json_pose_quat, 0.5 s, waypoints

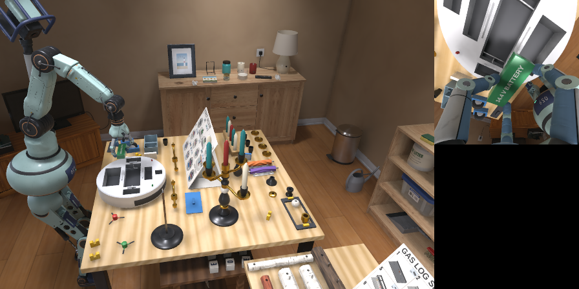R 417 -124 187, 0 0 -100, -100 -2 0, 73, tips 0 -21 146, 49 27 146, -48 29 146. Base. Camera 717 -1529 1080, 11 84 -53, 99 -12 2
{"arm": {"position": [0.417, -0.124, 0.187], "rotation": [0.002, 0.713, -0.701, -0.001], "gripper": 0.073, "thumb": [0.000, -0.021, 0.146], "index": [0.049, 0.027, 0.146], "middle": [-0.048, 0.029, 0.146]}, "base": [0.000, 0.000, 0.000]}

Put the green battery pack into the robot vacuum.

{"arm": {"rotation": [0.002, 0.713, -0.701, -0.002], "gripper": 0.058, "thumb": [0.000, -0.007, 0.140], "index": [0.041, 0.015, 0.145], "middle": [-0.045, 0.020, 0.145]}, "base": [0.108, -0.059, 0.050]}
